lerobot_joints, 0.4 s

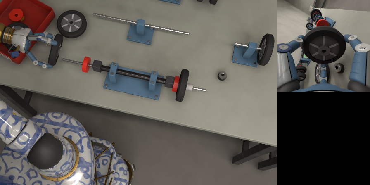R joints -67 59 -38 89 -26 90 -47, 443 102 92, -3 -97 -24, 1 24 -97, 110, tips 0 -62 147, 55 32 147, -55 31 147. Torso joints 440. Base. Camera -40 -314 1293, 30 6 -95, 19 -98 0
{"j1.pos": -66.7, "j2.pos": 59.3, "j3.pos": -38.2, "j4.pos": 88.5, "j5.pos": -26.1, "j6.pos": 90.2, "j7.pos": -46.7, "grip.pos": 78, "thumb_x.pos": 0.0, "thumb_y.pos": -62.1, "thumb_z.pos": 146.8, "index_x.pos": 55.4, "index_y.pos": 31.9, "index_z.pos": 146.8, "middle_x.pos": -55.4, "middle_y.pos": 31.5, "middle_z.pos": 146.7, "t1.pos": 440.2, "forward.pos": 0.0, "left.pos": 0.0, "turn_left.pos": 0.0}

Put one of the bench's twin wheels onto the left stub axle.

{"j1.pos": -69.7, "j2.pos": 64.6, "j3.pos": -38.1, "j4.pos": 91.6, "j5.pos": -28.0, "j6.pos": 93.6, "j7.pos": -43.1, "grip.pos": 67, "thumb_x.pos": 0.0, "thumb_y.pos": -10.2, "thumb_z.pos": 134.6, "index_x.pos": -10.0, "index_y.pos": -5.4, "index_z.pos": 119.0, "middle_x.pos": 10.6, "middle_y.pos": -4.5, "middle_z.pos": 118.7, "t1.pos": 440.3, "forward.pos": 0.0, "left.pos": -0.1, "turn_left.pos": 0.0}
